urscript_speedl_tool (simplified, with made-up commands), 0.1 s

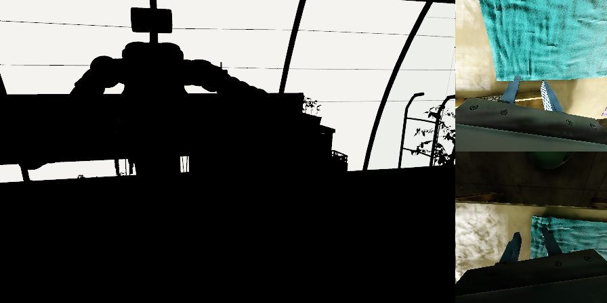R -424 384 1265, -1 100 -5, 88 3 47, 42. L -271 357 1063, 9 100 0, 100 -9 -2, 43. Base. Camera 1282, 0 23 97, 100 -1 0

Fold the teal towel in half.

right: speedl(in_tool([-0.012, 0.015, 0.037, -0.11, 0.05, 0.33]), a=5)
right: rq_move(157)
left: speedl(in_tool([-0.092, -0.129, 0.065, 0.02, 0.06, -0.31]), a=5)
left: rq_move(156)
set_base([0.000, 0.000, 0.00])
